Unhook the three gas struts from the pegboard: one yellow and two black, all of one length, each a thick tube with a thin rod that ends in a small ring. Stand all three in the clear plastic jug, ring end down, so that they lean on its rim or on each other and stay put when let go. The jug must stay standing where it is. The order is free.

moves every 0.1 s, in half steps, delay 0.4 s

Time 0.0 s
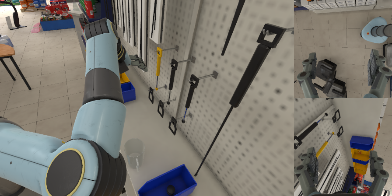C541 R487583379523583552412540475104e482560274 L286582402513595527537521409104e210551356

hold
R498500500
R491500506503498505500
R479502517507496513500
R466506529513494520500
R451504536517492527500
R437500546523492538500
R426494553526492547500
R415484557530490557500
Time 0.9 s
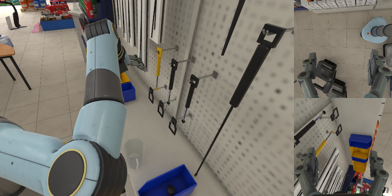C541 R485583381519582554411537475104e482560274 L286582402513595527537521409104e210551356

R412468560534492566500e512542518
R410450561537496576500e513558520
R419434558537498586500e511558520
R435418555537502594500e509564522
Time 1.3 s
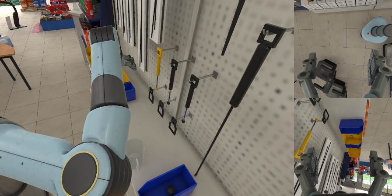C541 R476583388500577564406522474104e484565276 L286582402513595527537521409104e210551356

R461406551535508603500e508568525 Le501496494
R492398543532512609500e505570521
R527400537530518616500
R561412533524522618500
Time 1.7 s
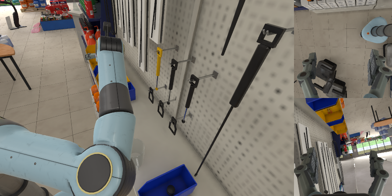C541 R456575401462546580408476470104e486573280 L286582402512595527537521409104e209551356

R589430526518526619500
R608450519514526618500 Le501498498
R618472511509528615500
R622498504504528612500
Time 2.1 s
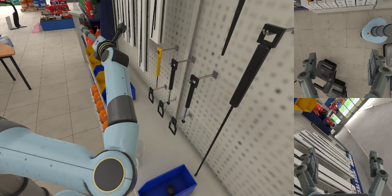C541 R453555409454493589443425465104e487585284 L286582402513595527537521409104e210551356

R619528498502530611500
R615554489499532607500
R603582484496532604500
R589602477493534598500
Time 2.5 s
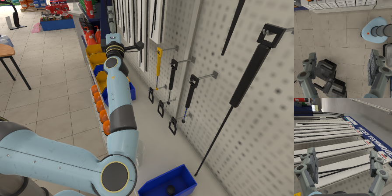C541 R473544413492460591508408461104e487595287 L286582402513595527537521409104e210551356

R571618471489534593500
R551624465488534585500
R533626459484534578500
R516624455482534572500
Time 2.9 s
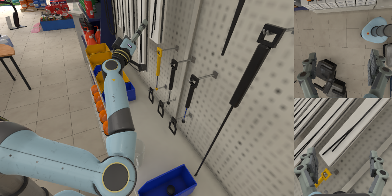C541 R496554412538472588561436453104e486599288 L286582402513595527537521409104e210551356

R504616450480532564500
R494606448481530556500
R487592447479526548500
R482578451479524542500
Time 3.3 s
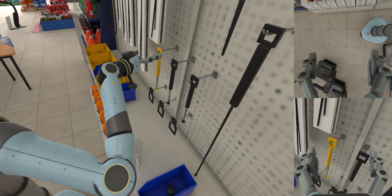C541 R507578405564509577576475440104e485603289 L286582402513595527537521409104e210551356

R481564455481520533500
R480550461484516527500
R486536468486514520500
R491524478491510514500
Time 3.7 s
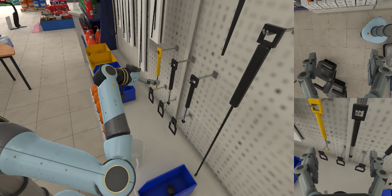C541 R507598397567540562569494428104e484605290 L286582402513595527537521409104e210551356

R495514487496506507500
hold
hold
hold
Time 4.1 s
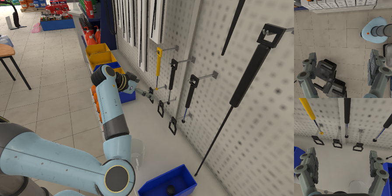C541 R503610388563562546559500419104e484608291 L286582402513595527537521409104e210551356

R514496509498500500460
R531490519499500502460
R551484531499500502460
R563478540499500502468
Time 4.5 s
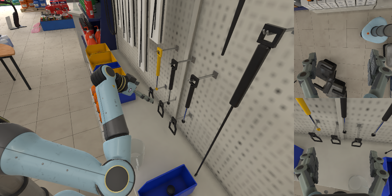C541 R502612386562565543557500418104e484608291 L286582402513595527537521409104e210551356

R571476547497500503500
R576474550497500503486
R576474552497500503500
R575476548499502502488
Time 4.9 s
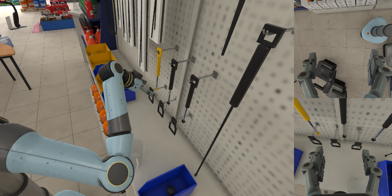C541 R509610391561567543557500418074e482613298 L286582402513595527537521409104e210551356

R564482542
R553488533500502498488
R539494524
R527496516
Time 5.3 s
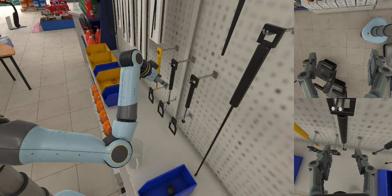C541 R523606400558570541558500418053e479619319 L286582402513595527537521409104e210551356

R514498509501500498500
R507498502
hold
hold
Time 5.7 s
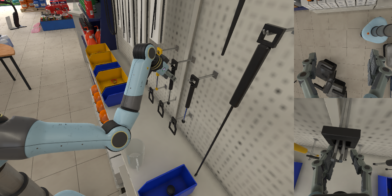C541 R535604408557572540557500418035e476616332 L286582402513595527537521409104e210551356

hold
hold
hold
R501498498
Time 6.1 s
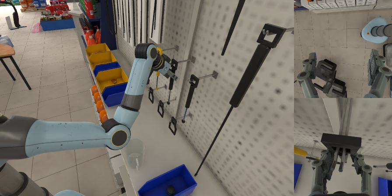C541 R536603409558571540557500418035e476616333 L286582402513595527537521409104e210551356

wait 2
R498498500
hold
R500498500500500500477
hold
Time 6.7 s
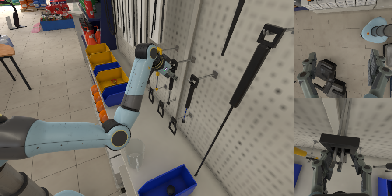C541 R536603408558571540557500418035e476616333 L286582402513595527537521409104e210551356

hold
hold
hold
hold
R498496499
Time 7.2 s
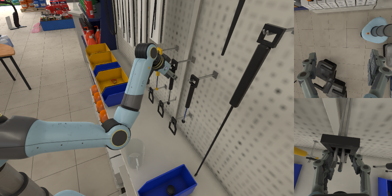C541 R536603408558571540557500418022e476616333 L286582402513595527537521409104e210551356

R495490497
R488486495
R481484490
R474488488
R472488486
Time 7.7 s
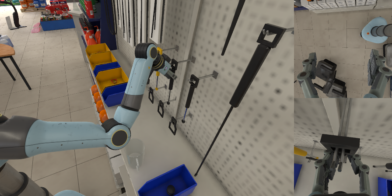C541 R536603408558571540557500418020e476615333 L286582402513595527537521409104e210551356

R468488485
R465488484
R460500472499502502500
R456518455497506503500
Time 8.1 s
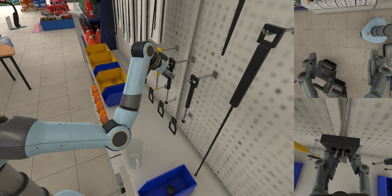C541 R532601407558571540557500418020e477616332 L286582402513595527537521409104e210551356

R451536440495510505500
R447550426493514506500
R444556423493516506500
R444560423491514504500
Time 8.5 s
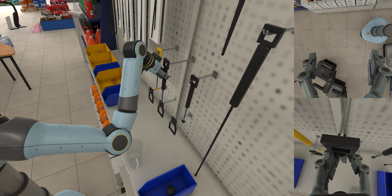C541 R526600403558571540557500418020e477617328 L286582402513595527537521409104e210551356

R443562425489514505500
R441564426487514507500
R444562429487516507500
R447558434489516507500
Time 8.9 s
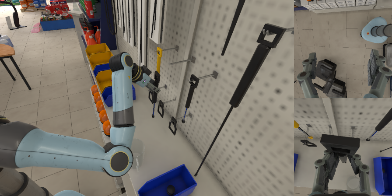C541 R514610388560574531548498412020e480618311 L286582402513595527537521409104e210551356

R456548445491512506500
R467536458493510506500
R479522474495506503500
hold
